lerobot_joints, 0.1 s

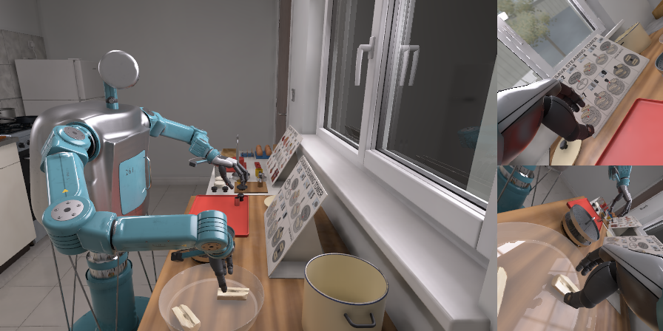R joints 63 55 -53 74 106 -77 -90, 534 -334 67, 16 2 -99, -8 100 1, 50, tips 15 14 124, 21 79 126, 5 80 125. L joints 64 55 -74 136 9 -66 71, 500 138 151, 41 -13 -90, -86 27 -43, 39, tips 14 -20 124, 21 -74 126, 4 -74 125. Torso joints 241. Base. Camera 659 -997 573, -9 95 -29, 100 10 1
{"right_j1.pos": 63.1, "right_j2.pos": 54.7, "right_j3.pos": -52.7, "right_j4.pos": 73.7, "right_j5.pos": 105.6, "right_j6.pos": -77.5, "right_j7.pos": -89.8, "right_grip.pos": 52, "right_thumb_x.pos": 15.3, "right_thumb_y.pos": 14.0, "right_thumb_z.pos": 124.4, "right_index_x.pos": 21.2, "right_index_y.pos": 78.8, "right_index_z.pos": 125.8, "right_middle_x.pos": 4.6, "right_middle_y.pos": 79.7, "right_middle_z.pos": 125.4, "left_j1.pos": 64.3, "left_j2.pos": 55.1, "left_j3.pos": -73.6, "left_j4.pos": 136.4, "left_j5.pos": 8.6, "left_j6.pos": -66.0, "left_j7.pos": 70.8, "left_grip.pos": 41, "left_thumb_x.pos": 14.5, "left_thumb_y.pos": -19.8, "left_thumb_z.pos": 124.1, "left_index_x.pos": 21.5, "left_index_y.pos": -74.2, "left_index_z.pos": 125.5, "left_middle_x.pos": 3.9, "left_middle_y.pos": -74.4, "left_middle_z.pos": 125.2, "t1.pos": 241.4, "forward.pos": 0.0, "left.pos": 0.0, "turn_left.pos": 0.0}

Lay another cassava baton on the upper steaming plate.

{"right_j1.pos": 61.9, "right_j2.pos": 52.9, "right_j3.pos": -52.9, "right_j4.pos": 70.9, "right_j5.pos": 104.9, "right_j6.pos": -76.4, "right_j7.pos": -92.0, "right_grip.pos": 52, "right_thumb_x.pos": 15.4, "right_thumb_y.pos": 14.1, "right_thumb_z.pos": 124.4, "right_index_x.pos": 21.3, "right_index_y.pos": 78.2, "right_index_z.pos": 125.8, "right_middle_x.pos": 4.6, "right_middle_y.pos": 79.8, "right_middle_z.pos": 125.3, "left_j1.pos": 64.3, "left_j2.pos": 55.1, "left_j3.pos": -73.6, "left_j4.pos": 136.5, "left_j5.pos": 8.6, "left_j6.pos": -66.0, "left_j7.pos": 70.8, "left_grip.pos": 41, "left_thumb_x.pos": 14.6, "left_thumb_y.pos": -20.0, "left_thumb_z.pos": 124.0, "left_index_x.pos": 21.4, "left_index_y.pos": -73.9, "left_index_z.pos": 125.1, "left_middle_x.pos": 4.1, "left_middle_y.pos": -73.9, "left_middle_z.pos": 125.2, "t1.pos": 241.3, "forward.pos": -0.1, "left.pos": 0.2, "turn_left.pos": 0.0}
